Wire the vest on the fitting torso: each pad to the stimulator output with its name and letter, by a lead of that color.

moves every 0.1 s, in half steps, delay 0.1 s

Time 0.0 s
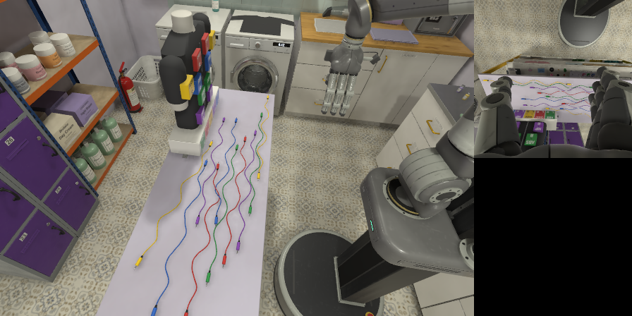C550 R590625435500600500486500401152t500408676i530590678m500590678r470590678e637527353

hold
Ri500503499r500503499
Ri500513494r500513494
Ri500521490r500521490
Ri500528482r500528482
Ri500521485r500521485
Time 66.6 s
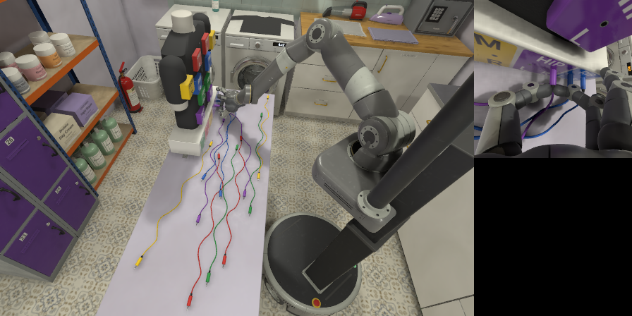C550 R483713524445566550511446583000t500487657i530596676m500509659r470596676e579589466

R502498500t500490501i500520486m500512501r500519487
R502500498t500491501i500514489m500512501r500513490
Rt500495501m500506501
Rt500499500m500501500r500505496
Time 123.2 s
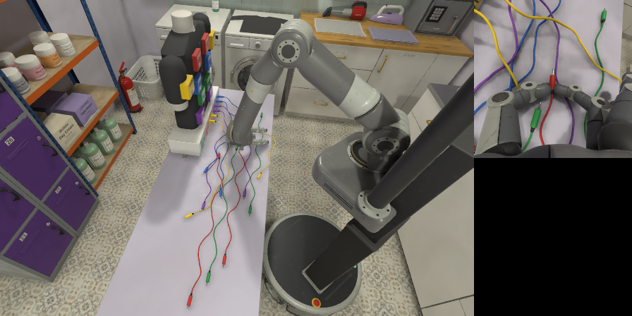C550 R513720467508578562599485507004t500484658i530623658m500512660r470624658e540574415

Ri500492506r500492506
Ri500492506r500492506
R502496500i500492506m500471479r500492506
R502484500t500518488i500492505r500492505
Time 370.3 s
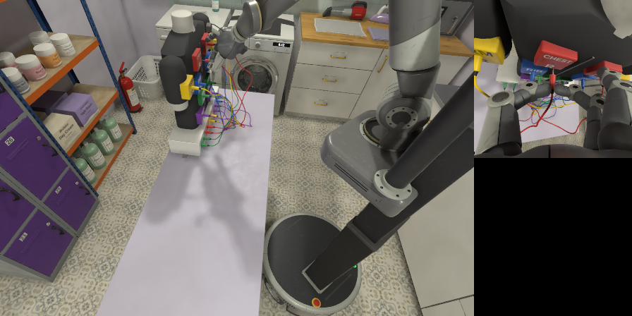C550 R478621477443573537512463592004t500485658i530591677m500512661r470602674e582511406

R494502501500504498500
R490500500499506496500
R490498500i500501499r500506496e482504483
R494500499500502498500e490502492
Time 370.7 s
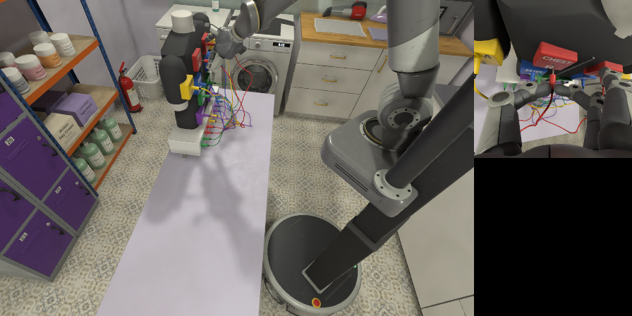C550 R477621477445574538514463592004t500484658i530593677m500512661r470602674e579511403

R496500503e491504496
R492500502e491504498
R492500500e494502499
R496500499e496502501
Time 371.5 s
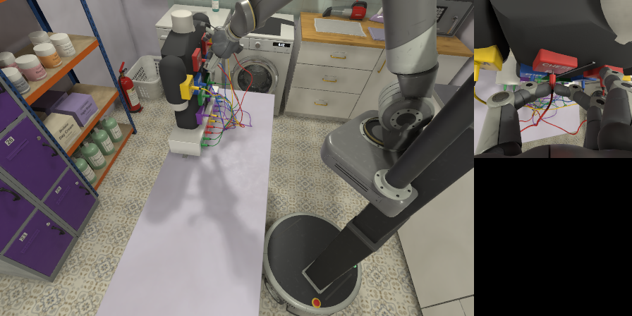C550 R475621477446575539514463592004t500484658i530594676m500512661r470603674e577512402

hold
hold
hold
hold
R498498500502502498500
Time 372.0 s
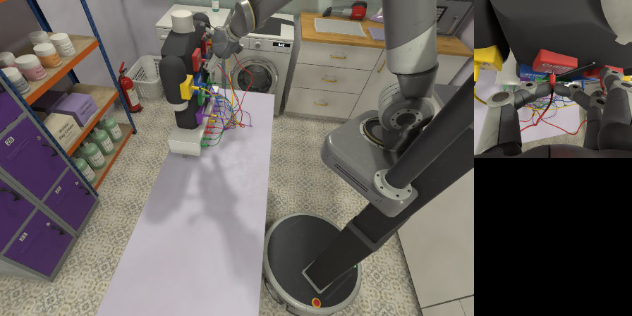C550 R475621477446575539514463592004t500484658i530594676m500511661r470603674e577512402

R498498502
R498498500500500500500t500510493m500484490
R498500502t500512492m500481488
Rt500514491m500479486
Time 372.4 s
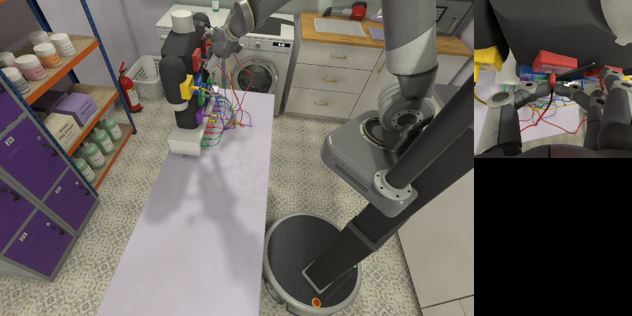C550 R475620478447575539515462592004t500484659i530594676m500511661r470603674e576512401

Rt500511493i500498501m500483489r500504497
Ri500499501
Rt500513492m500480487r500505497
Rt500515490i500501500m500477484
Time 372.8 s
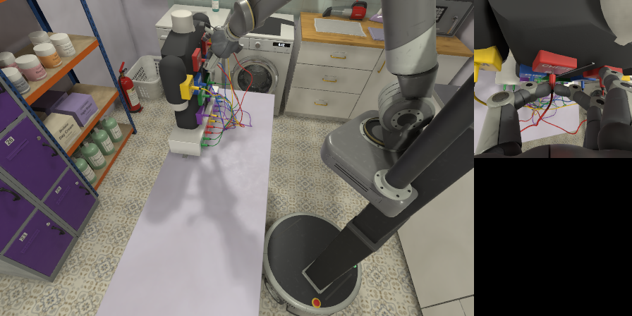C550 R475620478447575539515462592004t500484658i530593677m500511661r470601674e576512401

R496500501t500517489m500475482
R494500501t500518487m500472479
R492500502t500519486m500471478
R492500502
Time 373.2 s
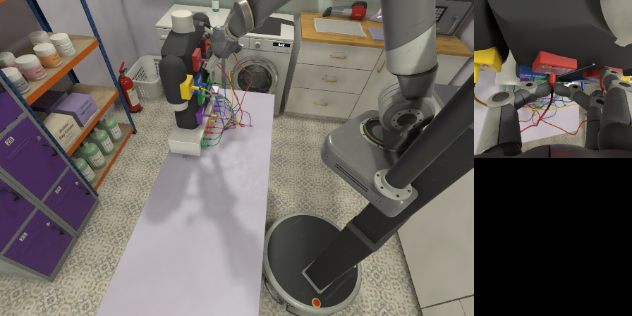C550 R474620478447575539515462592004t500484658i530594677m500511661r470607671e575513401

hold
R494500501
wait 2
R498500502
R502500502
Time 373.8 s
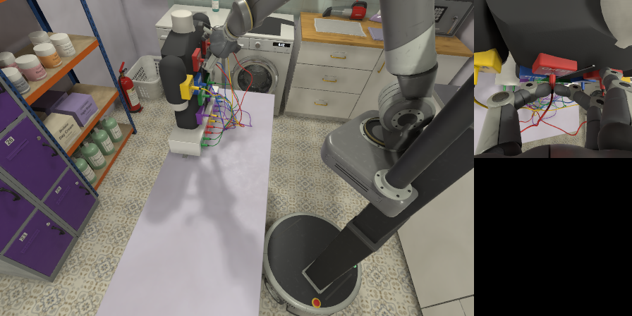C550 R473620478447575539515462592004t500484658i530594677m500512661r470607671e575513401

hold
hold
Rt500516489i500499500m500475483
Rt500511493i500498501m500483489r500499501
Rt500504498i500499500m500494497r500499500
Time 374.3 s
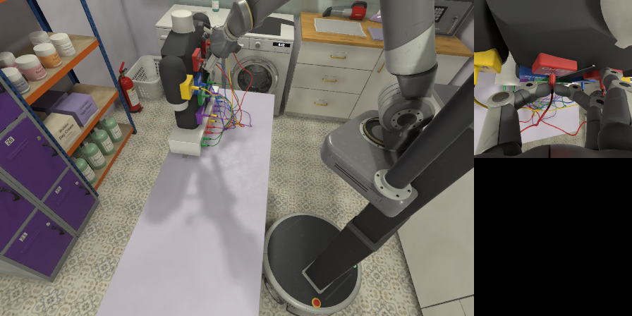C550 R473620478447575539515462592004t500484658i530594677m500511661r470607671e575513401

Rt500499500i500501500m500501500r500501500
Rt500498500m500502500r500501499
Rt500496500m500504500
Rt500495500m500505500
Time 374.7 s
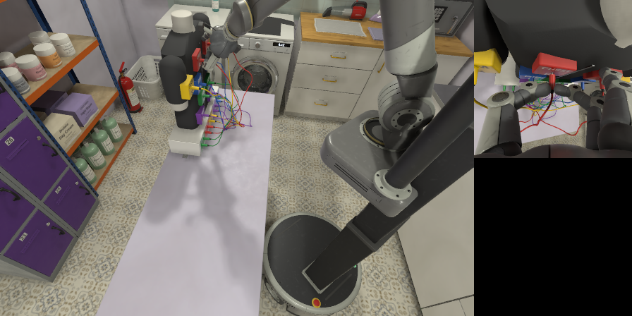C550 R473620478447575539515462591005t500484658i530594677m500512661r470607671e575513401

Rt500497500i500511494m500505500r500506496
Ri500517491r500512491
Rt500500499i500517490m500501499r500514490
Ri500516489r500512491
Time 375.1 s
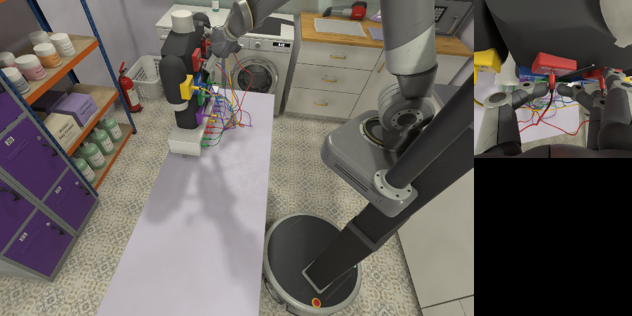C550 R474620478447575539515462591014t500480658i530603673m500517661r470611668e575513401

Rt500501500i500513490r500508494
R502506502500498502500i500512491
R507510503501496504500i500508494r500502498
R509512506501496504500
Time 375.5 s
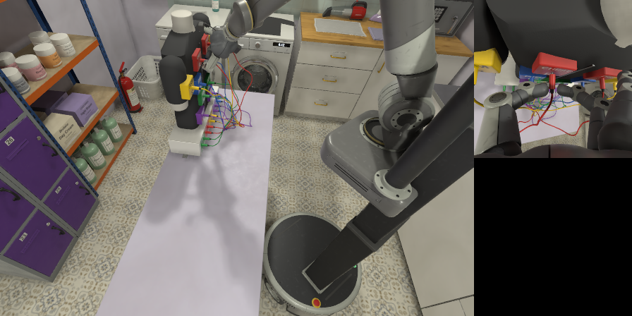C550 R474621478446575539514462592013t500481658i530620661m500517660r470623659e576513402

R507508505501496504500i500501499
R504506501
hold
Ri500502498
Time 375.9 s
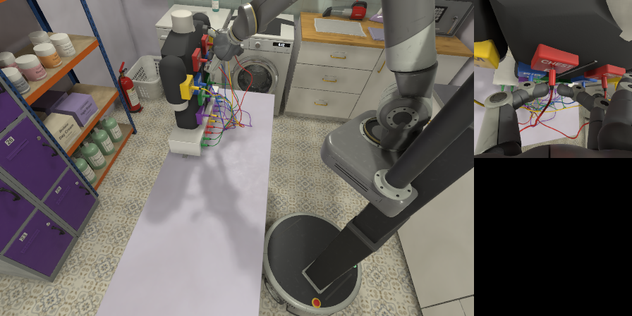C550 R475623479443573538513462592013t500481658i530623658m500517660r470624657e578513407

hold
Rt500504500i500502498m500496500
Rt500505500m500495500
Rt500505500
Rt500501500m500495500
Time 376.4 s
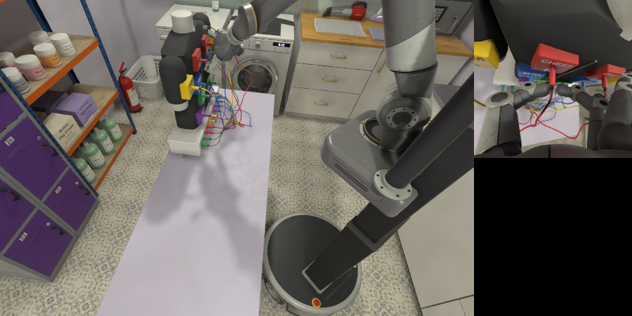C550 R475623479443573538513462592008t500483658i530622659m500514660r470624657e578513407

Rt500498500m500495500
Rt500502498m500496498
Rt500508495i500499500m500489493r500494505
Rt500511494i500494504m500487491r500493506
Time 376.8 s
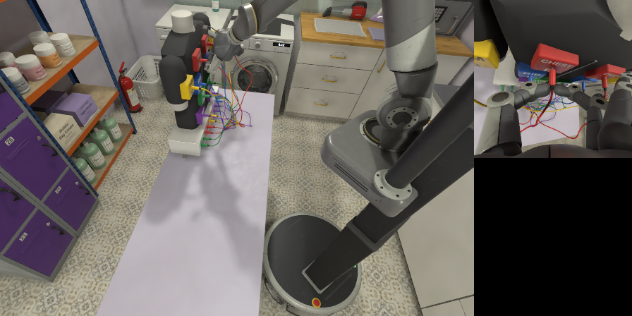C550 R475623479443573538513462592003t500483658i530622660m500510660r470624657e579513407

Ri500492506m500487492r500493506
R498498500i500494505r500492506
R496498501t500509495i500497502r500492506
R490498500t500510495i500499500m500485491r500492506
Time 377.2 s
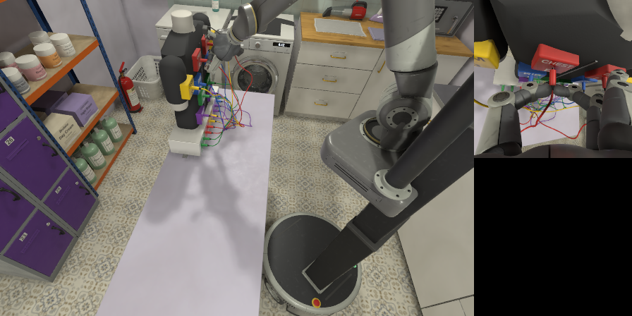C550 R475623479443573538513462592000t500486657i530610669m500510659r470617663e578513407

R484500499t500512493i500499501m500482489r500492505
R478500501t500513492i500496502m500480487r500492505
R476500501t500515491i500494504m500477485r500493504
R477498499t500516490i500496502m500475482r500493504
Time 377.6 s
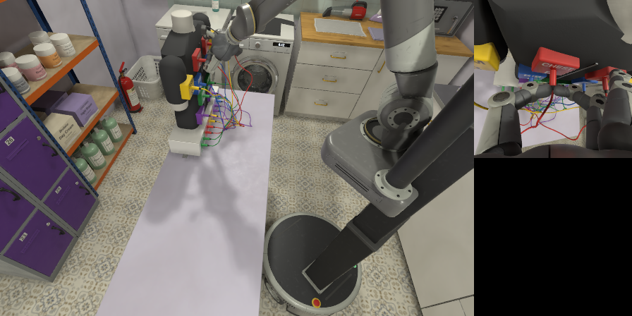C550 R474623479444573538513462592000t500486657i530609670m500510659r470607670e577513407

R473496499t500517490i500496502m500473482r500494503
Rr500495503
R475496499i500496502r500496502
R488494500
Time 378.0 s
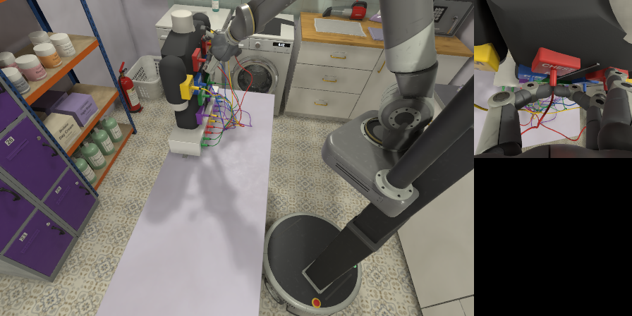C550 R473624479444573538513463592000t500487656i530602673m500510658r470600674e576514407

R500494500i500496502
R502494500
R502496502i500497501m500473481r500498500
hold
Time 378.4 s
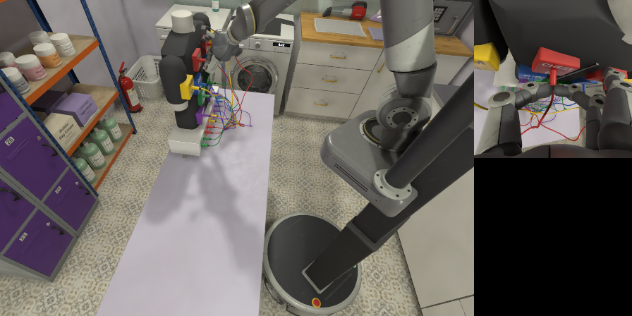C550 R474623479443573538513462592000t500487657i530599675m500509659r470597676e578513407

Ri500497501m500475482r500497501
R500496502t500515492i500497501m500477485r500498501
Rt500509494i500505497m500485490r500506497
Rt500497500i500519489m500501498r500520489
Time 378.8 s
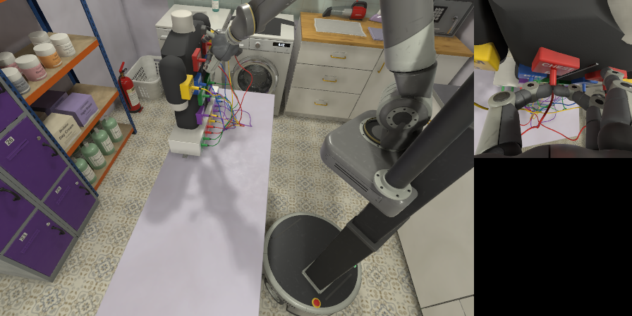C550 R474623479443573538513462592000t500487657i530596676m500509659r470594676e577513407

R500498500t500489502i500522487m500512500r500523486
Rt500487502m500515501r500521486
Rt500488502i500514490m500514502r500514489
Rt500494500i500510492m500506501r500509493
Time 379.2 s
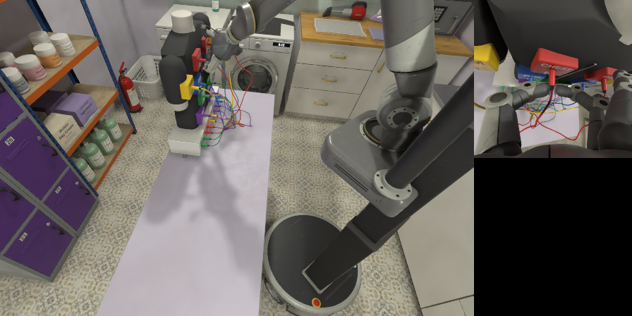C550 R474623479443573538513462592015t500479658i530615665m500517659r470615664e578513407

Rt500499499i500507494r500505496
hold
hold
R502498500
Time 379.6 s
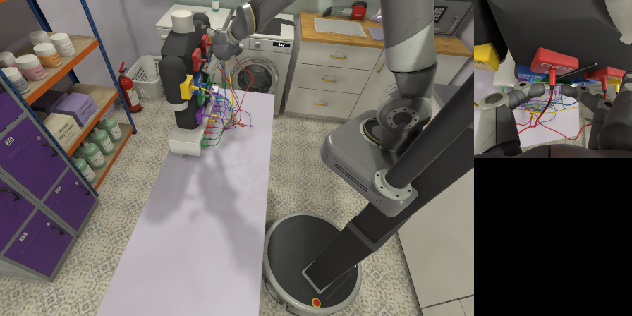C550 R474623479443573538513462592026t500474658i530624657m500524660r470625657e578513407

R511490496
R521484494498498502500
R529480492497498505500
R536478495495500505500
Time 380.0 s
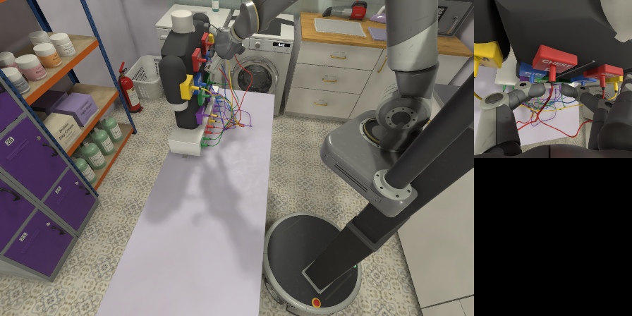C550 R477620478442573537513463592026t500475658i530625657m500524660r470625657e581512407

R536480495495498505500
R533484493495498505500
R530486496495498505500
R526490497
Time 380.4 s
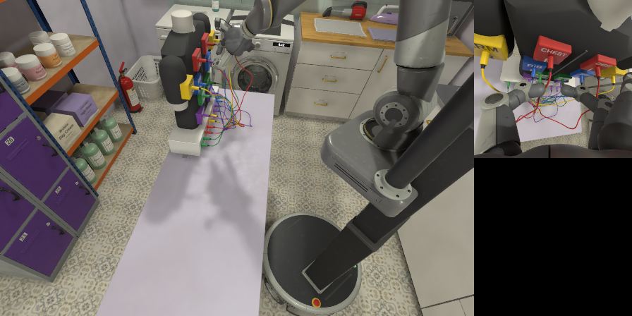C550 R484617476439571534514467593026t500475658i530625657m500524660r470625657e592508409

R526494497496498503500
R523492495495498505500
R528492498
R528492498497500505500
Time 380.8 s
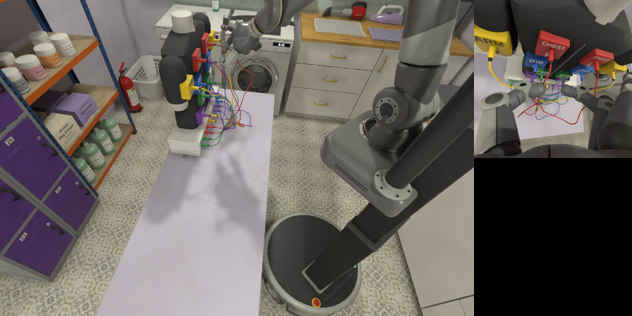C550 R490615475437570532514469594026t500475658i530625657m500524660r470625657e601507412

R525494495495498505500
R526496497495498505500
R528500498495498505500
R528502498
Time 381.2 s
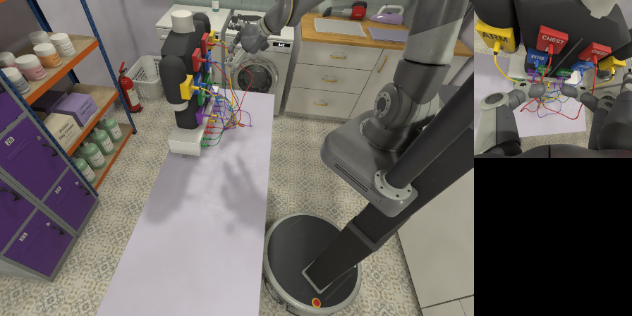C550 R496614474434569530514472595026t500475658i530625657m500524660r470625657e610507415

R528502498497498505500
R528502498495498505500
R531502500495498505500
R530502498495498505500
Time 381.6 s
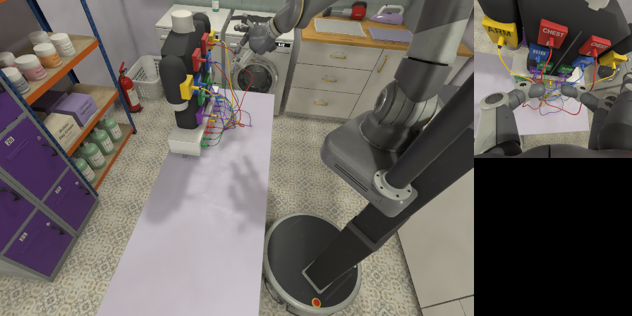C550 R502614474432568527514475596026t500475658i530625657m500524660r470625657e620508419

R538508496495498505500
R555518499493498508500
R569524500492498510500
R555516501494498509500
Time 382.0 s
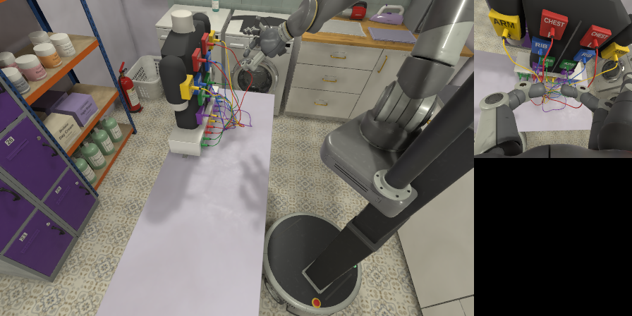C550 R512616473428565524514480597026t500475658i530625657m500524660r470625657e633512425

R522508499
hold
hold
hold
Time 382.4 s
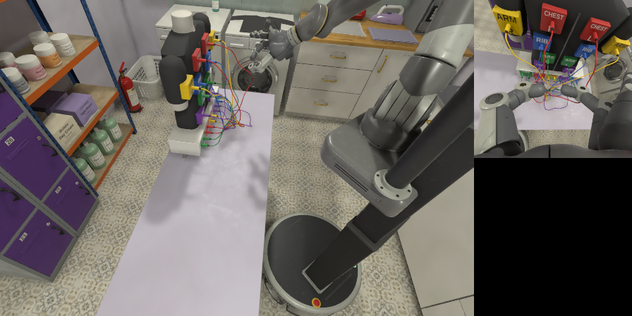C550 R517618473426563522513482597026t500475658i530625657m500524660r470625657e644517430

R504498501
hold
hold
hold
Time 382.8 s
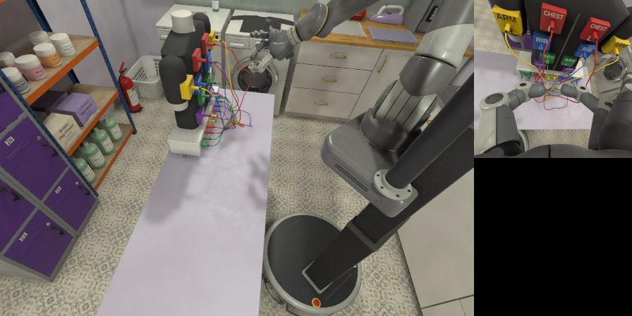C550 R517618473426563522513482597026t500475658i530625657m500524660r470625657e644517430

hold
hold
hold
hold
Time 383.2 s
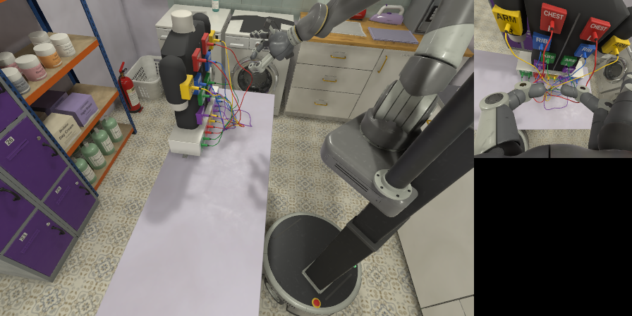C550 R517618473426564522513482597026t500475658i530625657m500524660r470625657e644517430

hold
hold
hold
hold
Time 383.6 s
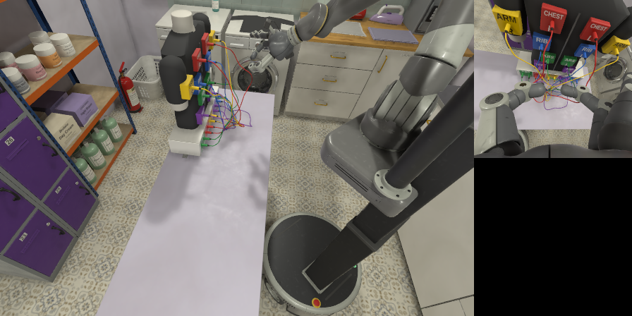C550 R517618473426564522513482597026t500475658i530625657m500524660r470625657e644517430

done
